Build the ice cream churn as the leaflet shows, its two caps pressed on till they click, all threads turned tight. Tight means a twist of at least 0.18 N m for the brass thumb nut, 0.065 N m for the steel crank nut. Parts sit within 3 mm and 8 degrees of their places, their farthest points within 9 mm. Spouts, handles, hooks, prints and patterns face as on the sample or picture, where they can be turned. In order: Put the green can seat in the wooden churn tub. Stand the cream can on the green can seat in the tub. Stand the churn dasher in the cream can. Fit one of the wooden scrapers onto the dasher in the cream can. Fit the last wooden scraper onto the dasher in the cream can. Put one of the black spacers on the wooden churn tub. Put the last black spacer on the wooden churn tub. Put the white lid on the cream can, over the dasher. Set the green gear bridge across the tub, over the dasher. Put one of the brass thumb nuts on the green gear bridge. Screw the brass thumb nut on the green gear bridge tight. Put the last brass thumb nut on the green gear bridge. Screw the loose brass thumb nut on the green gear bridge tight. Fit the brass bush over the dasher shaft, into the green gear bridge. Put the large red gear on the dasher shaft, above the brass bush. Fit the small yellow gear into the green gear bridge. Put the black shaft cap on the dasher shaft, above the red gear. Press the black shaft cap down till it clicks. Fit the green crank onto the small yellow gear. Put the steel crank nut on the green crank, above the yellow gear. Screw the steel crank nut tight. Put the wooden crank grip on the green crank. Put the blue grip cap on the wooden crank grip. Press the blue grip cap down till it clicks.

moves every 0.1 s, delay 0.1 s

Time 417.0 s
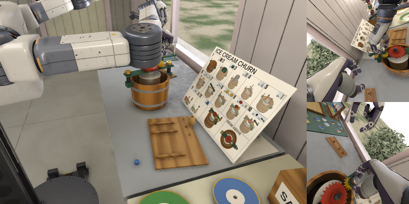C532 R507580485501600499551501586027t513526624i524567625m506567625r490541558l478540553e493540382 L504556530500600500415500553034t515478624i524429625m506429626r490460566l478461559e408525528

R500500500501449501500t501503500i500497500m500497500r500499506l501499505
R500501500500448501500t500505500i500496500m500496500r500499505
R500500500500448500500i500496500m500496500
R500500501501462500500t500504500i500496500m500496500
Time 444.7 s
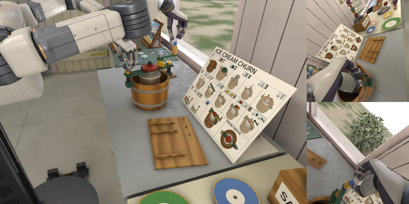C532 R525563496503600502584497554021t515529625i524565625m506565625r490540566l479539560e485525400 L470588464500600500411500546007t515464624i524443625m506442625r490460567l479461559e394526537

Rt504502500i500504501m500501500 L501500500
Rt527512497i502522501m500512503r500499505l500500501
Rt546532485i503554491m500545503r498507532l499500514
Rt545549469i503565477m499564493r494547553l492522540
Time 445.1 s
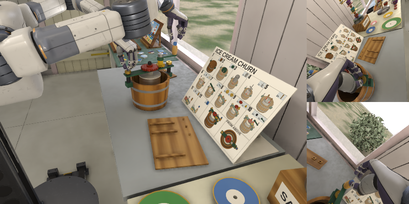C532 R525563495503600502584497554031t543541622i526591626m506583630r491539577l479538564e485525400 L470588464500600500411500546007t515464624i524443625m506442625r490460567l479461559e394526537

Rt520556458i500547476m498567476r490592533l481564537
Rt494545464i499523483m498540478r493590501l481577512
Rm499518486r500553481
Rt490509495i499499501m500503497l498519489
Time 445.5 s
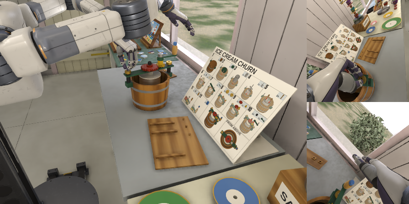C532 R525563495503600502584497554031t564597579i526639602m505647609r481631610l460607599e485525400 L470588464500600500411500546007t515464624i524443625m506442625r490460567l479461559e394526537

Rt497494505i494480516m499478514r502495503
Rt495480511i491448526m499431516r502457517l502479510
Rt485466511i492422519m501404483r505414498l510443507
Rt473457501i497435507m503425456r507416461l516428477
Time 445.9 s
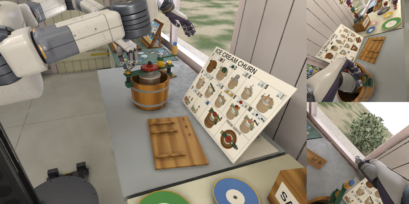C532 R525563495503600502584497554000t550583588i516589628m504576621r484589620l464589604e485525400 L470588464500600500411500546007t515464624i524443625m506442625r490460567l479461559e394526537

Rt472462493i501462498m503467457r506451451l513449461
Rt481475495i501488498l508483465
Rt490489496m500498493l503498484
Ri500496499m500500495r500500494l501500494
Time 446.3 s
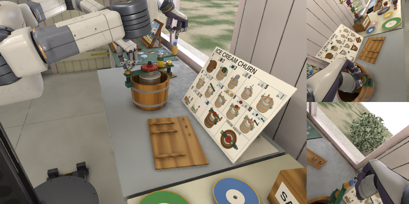C532 R525563495503600502584497554000t524546583i517553626m506544578r490540572l477539564e485525400 L470588464500600500411500546007t515464624i524443625m506442625r490460567l479461559e394526537

R501503500503500499500t498499498i501495499m500500497l501500497 L500502500500499500500
R501507498507500499500t499499499r500500496 L501504500
R501509497508500499500 L501507500
L501507500
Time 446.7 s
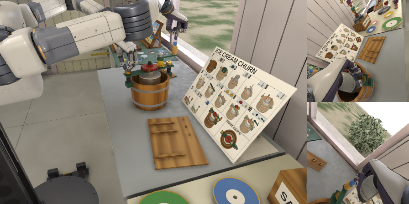C532 R525565495504600507584493553000t521545580i518548624m506543575r490540566l478539560e486526398 L470589464500600500411500546007t515464624i524443625m506442625r490460567l479461559e394526537

L500507500
L499508501
R500501501 L500509501t500499500
L500509501501500501500
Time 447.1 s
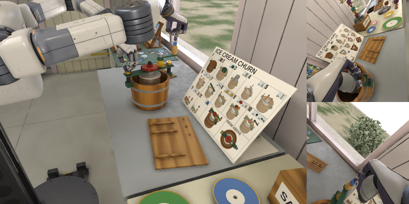C532 R525565495504599510584491553000t521544580i518548624m506543575r490540566l478539560e487528395 L470589464501600500411501546006t515464624i523443625m506442625r490460567l479461559e395527537

hold
Li501499500
hold
Li501498501
hold
R503501501
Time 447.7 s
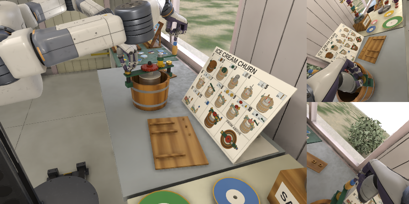C532 R525565495504599510584491553000t521544580i518548624m506543575r490540566l478539560e487528395 L470589464501600500411501546006t515464624i524443625m506442625r490460567l479461559e395527536

Li500498501
hold
Li500497501
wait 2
R501503501 Li501497501
R501505501499500500500
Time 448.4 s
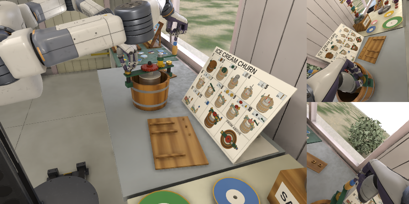C532 R525565495504599510584491553000t521544580i518548624m506543575r490540566l478539560e487528395 L470589463501600500411501546006t515464624i523444625m506442625r490460567l479461559e395527537

R501506501 Li501496501
R502506501
R502507501i500499500 Lt500499501
R502508500
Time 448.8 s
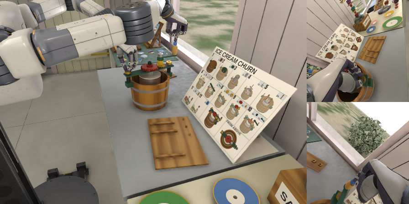C532 R525566495504599509584491553000t521544580i518548624m506543575r490540566l478539560e487528396 L470589463501600500411501546006t515464624i524443625m506442625r490460567l479461559e395527537

R502510500i499500500
R502512500
Lt500501500
hold
